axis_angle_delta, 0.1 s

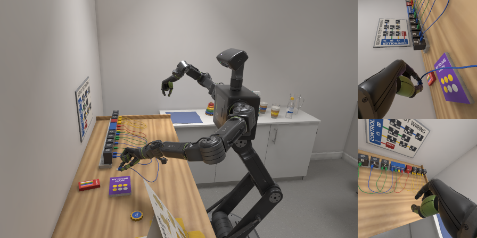R 372 -376 330, 4 4 -100, 86 -51 2, 7, tips 15 31 125, 15 63 125, 7 44 74, -10 40 66, -21 39 59. L 624 207 116, 73 24 -64, -39 92 -10, 2, tips 14 -34 125, 16 -58 126, 7 -45 63, -10 -43 56, -22 -42 51. Base. Camera 480 1313 781, -11 -93 -35, -99 10 3

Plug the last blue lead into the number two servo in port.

right position: 0.0 0.0 0.0; rotation: 0.93 -0.37 0.05 0.1; gripper: 0.7; thumb: 0.0 0.0 0.0; index: 0.0 0.1 0.0; middle: 0.0 0.0 -0.1; ring: 0.0 0.0 0.0; little: 0.0 0.0 -0.1
left position: 0.8 -5.4 -0.6; rotation: 0.00 0.01 -1.00 7.5; gripper: 0.0; thumb: 0.2 -1.3 -0.4; index: 0.2 1.3 -0.5; middle: 0.0 0.0 0.0; ring: 0.0 0.0 0.0; little: 0.1 0.1 0.1
base: 0.0 0.0 0.0
